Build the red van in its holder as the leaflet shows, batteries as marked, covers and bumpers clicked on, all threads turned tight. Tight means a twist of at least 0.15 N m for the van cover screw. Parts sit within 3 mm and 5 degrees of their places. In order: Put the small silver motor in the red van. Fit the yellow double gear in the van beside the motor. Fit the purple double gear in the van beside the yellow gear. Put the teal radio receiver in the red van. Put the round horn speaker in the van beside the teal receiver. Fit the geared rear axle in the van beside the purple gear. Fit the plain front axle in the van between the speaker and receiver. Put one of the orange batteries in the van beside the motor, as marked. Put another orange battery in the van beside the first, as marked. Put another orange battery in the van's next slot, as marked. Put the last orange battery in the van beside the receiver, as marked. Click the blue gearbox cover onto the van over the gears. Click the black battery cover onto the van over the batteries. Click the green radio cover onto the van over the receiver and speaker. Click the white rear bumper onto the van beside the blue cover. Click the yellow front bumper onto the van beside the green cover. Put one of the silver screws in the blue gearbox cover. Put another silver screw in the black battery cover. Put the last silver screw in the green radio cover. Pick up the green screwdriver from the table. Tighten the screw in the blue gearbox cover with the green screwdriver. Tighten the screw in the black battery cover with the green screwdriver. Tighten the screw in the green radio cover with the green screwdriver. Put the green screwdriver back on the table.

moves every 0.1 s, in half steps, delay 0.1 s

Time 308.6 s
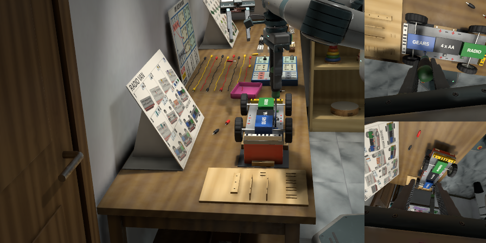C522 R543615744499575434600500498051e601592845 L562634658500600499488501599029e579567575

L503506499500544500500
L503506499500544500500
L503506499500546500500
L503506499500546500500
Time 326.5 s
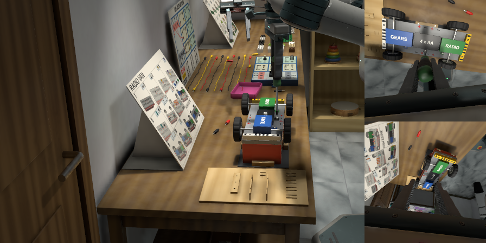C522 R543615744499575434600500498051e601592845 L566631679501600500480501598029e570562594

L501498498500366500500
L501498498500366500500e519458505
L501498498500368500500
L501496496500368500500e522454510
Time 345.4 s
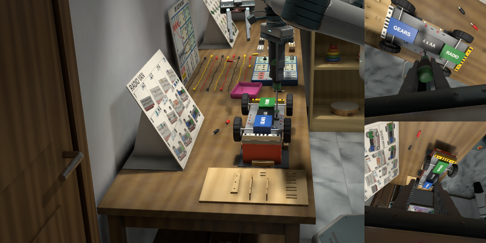C522 R543615744499575434600500498051e601592845 L566634679501600500466500594029e570562594

L503506497499544502500
L503506497499544502500e493512506
L503506497500544500500
L501506496500544500500
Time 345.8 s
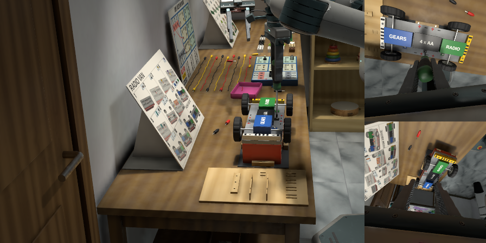C522 R543615744499575434600500498051e601592845 L566634679500600500491500600029e569564594

L501506496500544500500
L503506497498544499500
L503506499498544499500
L503506497497544501500
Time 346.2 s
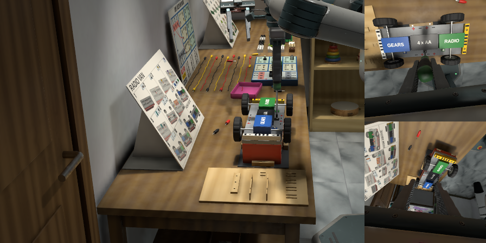C522 R543615744499575434600500498051e601592845 L566634679501600500516500599029e569566594

L503506497500544500500e495514502
L503506497500544500500
L501506496500544500500
L501506496500544500500
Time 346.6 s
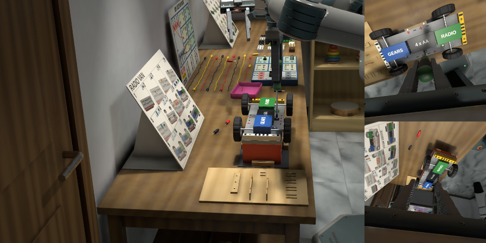C522 R543615744499575434600500498051e601592845 L567634679501600500540500592029e568568594

L501506496500544500500
L503506497500544500500
L503506497499544502500
L503506497499544502500e494512504
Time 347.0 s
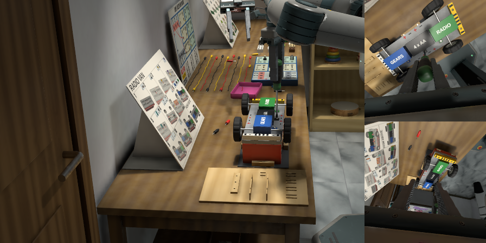C522 R543615744499575434600500498051e601592845 L566634679501600500561499579029e567571594

L503506497500544500500
L501506496498542499500
L501506496498530499500
hold
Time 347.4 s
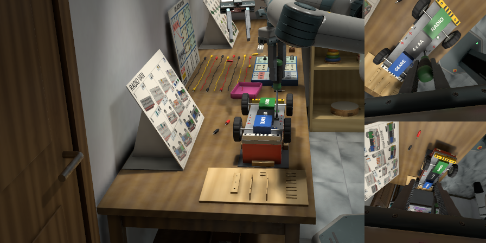C522 R543615744499575434600500498051e601592845 L567634679501600500579499562029e567572594

hold
hold
L503496497499496502500
L503486497499492502500
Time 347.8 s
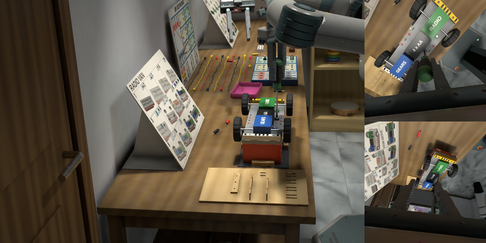C522 R543615744499575434600500498051e601592845 L567634679501600500581499559029e566573594

L503482497500492500500
L501478496498488499500
L503486499498454499500e507474505
L502492501497412501500
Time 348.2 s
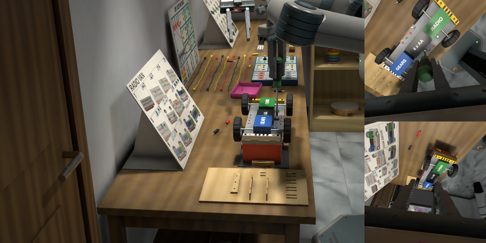C522 R543615744499575434600500498051e601592845 L567631679501600500577499564029e567571594

L500496500499382502500
L500498500499370502500e513464499
L501498498500368500500
L501498498500368500500e517460500
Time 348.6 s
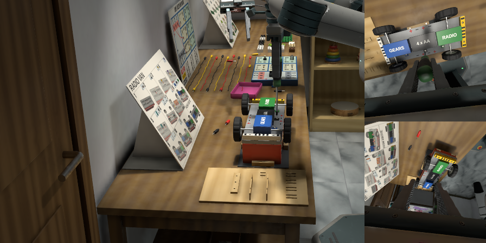C522 R543615744499575434600500498051e601592845 L566631679501600499520501598029e569565594

L501498498500368500500
L501498498499368502500
L501498498499366502500e518458504
L501498498499366502500
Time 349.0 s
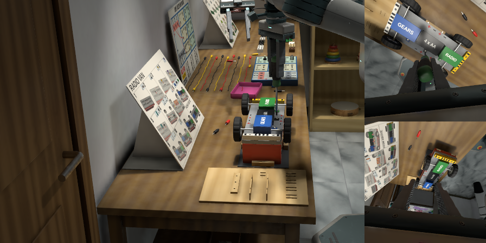C522 R543615744499575434600500498051e601592845 L566631679501600500444501583029e572558594

L501498496500366500500e521456508
L501498496500368500500
L501498496500368500500e524454511
L501498496500368500500
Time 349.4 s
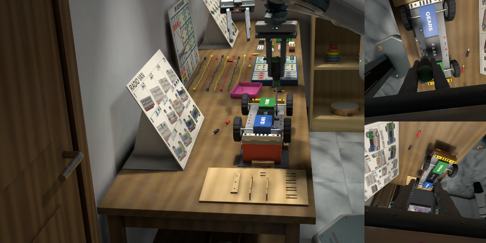C522 R543615744499575434600500498051e601592845 L566631679501600500402501518029e575550595

L501498496500366500500
L503498497500366500500e525452518
L503498497498366499500
L503496497498368499500
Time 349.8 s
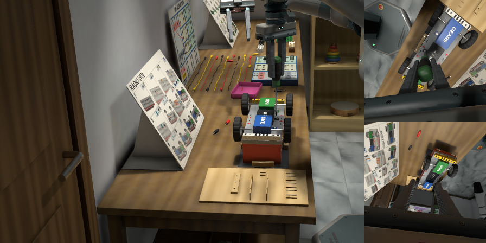C522 R543615744499575434600500498051e601592845 L566631678501600500419500442029e580542597

L503496497499368502500e531450526
L503498497499368502500
L503498497499366502500e537444533
L503498497500366500500
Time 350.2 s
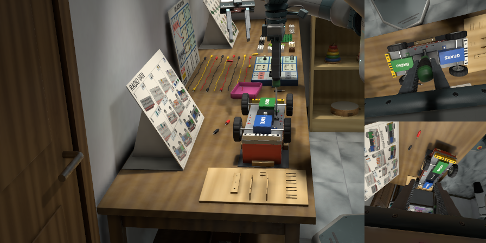C522 R543615744499575434600500498051e601592845 L566631678500600499484500401029e585533601

L503496499500366500500e538444542
L503498499500374500500
L503504499499412502500
L503512497500454500500e500496513
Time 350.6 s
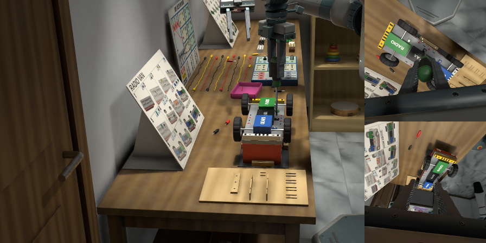C522 R543615744499575434600500498051e601592845 L566631678501600500558499419029e592523608

L503514497e484516496
L501512496e479524488
L501510498e482518491
L503508497e486512497
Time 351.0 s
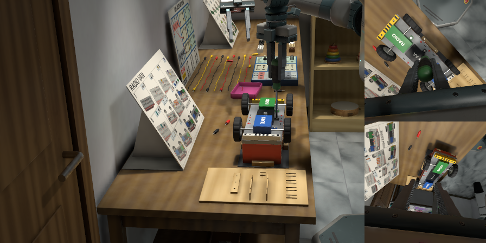C522 R543615744499575434600500498051e601592845 L566633678501600500567499426029e592523609

Le490506505
hold
hold
hold
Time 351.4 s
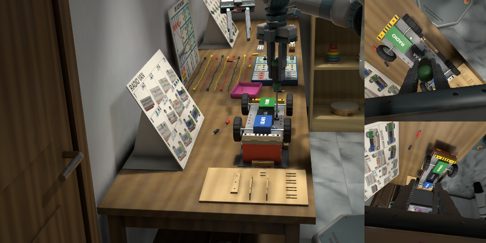C522 R543615744499575434600500498051e601592845 L566634678501600500567499426029e591524608

L501506496499514502500
L501506496499530502500
L501508496499542502500
L501508496499544502500
L500508496500544500500
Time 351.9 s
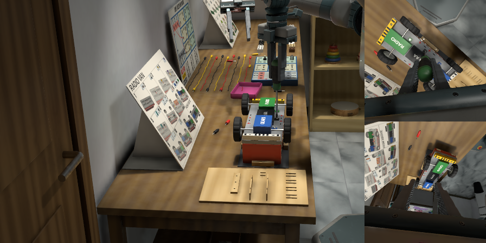C522 R543615744499575434600500498051e601592845 L566634678501600500557500418029e590526607

L500508496500546500500
L500508496500546500500
L501508496499546502500
L501506496499546502500e486518497
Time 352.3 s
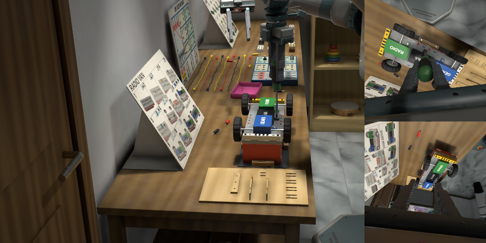C522 R543615744499575434600500498051e601592845 L566634678501600500534500406029e587530604

L501506496499546502500
L501506496499546502500
L501506496499546502500
L501506496499546502500
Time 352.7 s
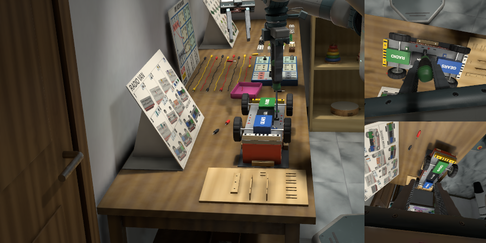C522 R543615744499575434600500498051e601592845 L566634678501600500512500401029e585533602

L501506498499546502500
L501506498497546501500
L499506497500544500500e485518499
L500506496500544500500
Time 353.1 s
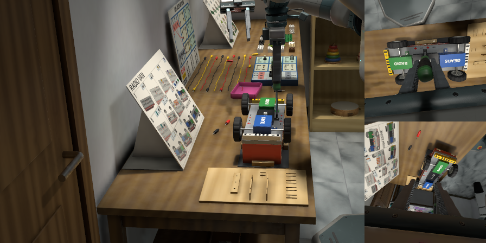C522 R543615744499575434600500498051e601592845 L566634679501600500483500401029e583536600

L500506496500546500500
L501506496499546502500
L501508496499546502500
L501508498499546502500
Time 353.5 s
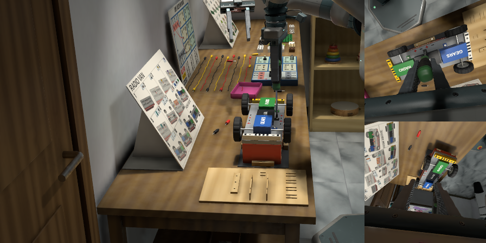C522 R543615744499575434600500498051e601592845 L566634678501600500461501408029e581539599

L501506498499546502500
L501506498499546502500
L501506496499546502500e490518498
L501506496499546502500
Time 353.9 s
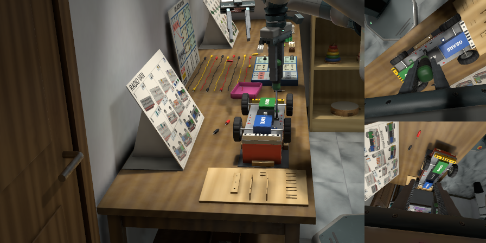C522 R543615744499575434600500498051e601592845 L566634679501600500436501423029e579542598

L501506496499546502500
L501506498500544500500
L499506497500544500500
L501506498500546500500e487518500
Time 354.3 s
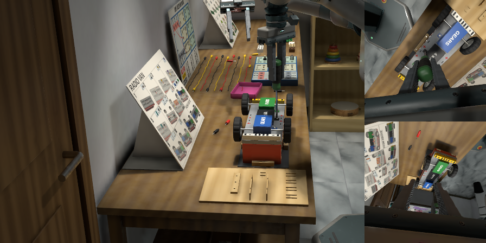C522 R543615744499575434600500498051e601592845 L566634679501600500418501442029e578545597

L501506496499546502500
L501506496499546502500
L501506496499546502500
L501506498500546500500
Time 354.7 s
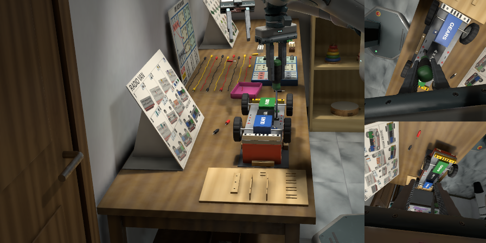C522 R543615744499575434600500498051e601592845 L566634679501600500406501465029e577547596

L501506498500546500500
L501506498499546502500e491516501
L503506497499546502500
L501506496499546502500
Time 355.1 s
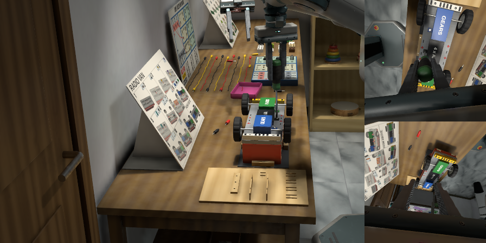C522 R543615744499575434600500498051e601592845 L566634679501600500400501491029e575550596

L501506496499546502500
L501506498500546500500
L501506498500546500500
L501506498500544500500e491516501
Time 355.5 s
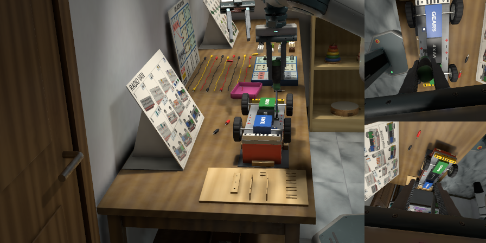C522 R543615744499575434600500498051e601592845 L566634679501600500401501517029e574553595

L501506496499544502500
L503506497499546502500
L503506497499546502500
L501506496500546500500
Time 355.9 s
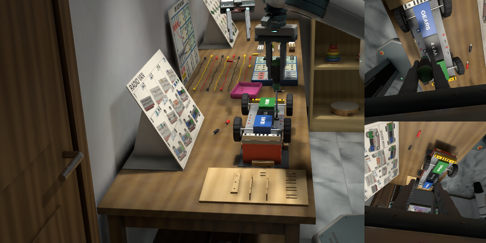C522 R543615744499575434600500498051e601592845 L566634679501600500408501538029e573555595

L501506496500546500500
L503498499500500500500
L503498499
hold
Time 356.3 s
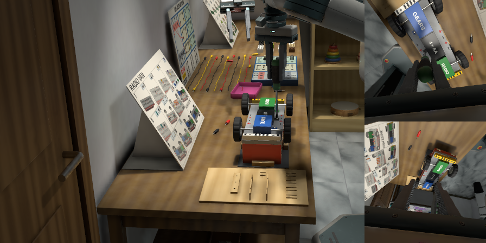C522 R543615744499575434600500498051e601592845 L566634679501600500417501555030e572557595

hold
hold
L503498499502494501500
L503496499500490500500
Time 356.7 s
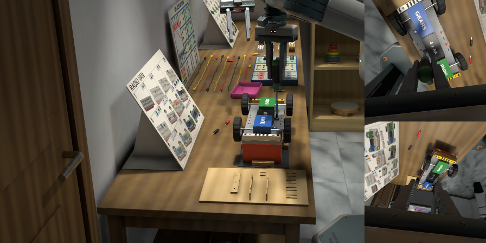C522 R543615744499575434600500498051e601592845 L566634679501600500414501551030e572557595

L502482501500482500500
L502466505500472500500e512470507
L504462512502442501500e518456515
L506468519502412501500e519448524
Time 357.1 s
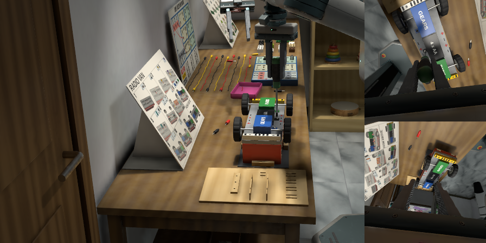C522 R543615744499575434600500498051e601592845 L566632679501600500409501542030e573554595

L508478524500390500500e518448532
L507482526500382500500e518446537
L507486528500378500500e520446539
L507488528500378500500e521444542
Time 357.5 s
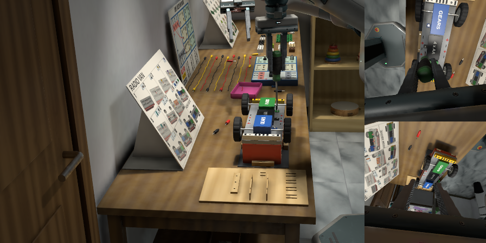C522 R543615744499575434600500498051e601592845 L567627683501600500401501486030e577545600

L507490528500376500500e524446543
L507492528500376500500e528444546
L507494528502376501500e531444550
L507494526502376501500e532444552
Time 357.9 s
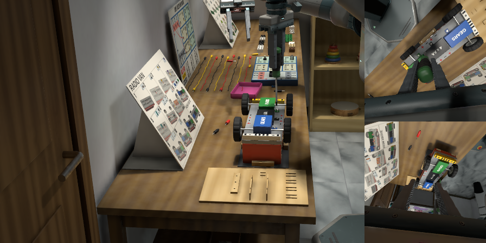C522 R543615744499575434600500498051e601592845 L568626689500600500437500423030e582535608

L507496526500378500500e534444557
L507498526500378500500
L507502526500380500500
L508508524500388500500
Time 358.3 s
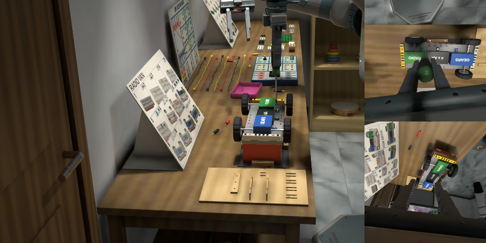C522 R543615744499575434600500498051e601592845 L569625694500600500505500400030e588524617

L506520517500416500500e502490539
L505530510502448501500e487508523
L501526503
hold
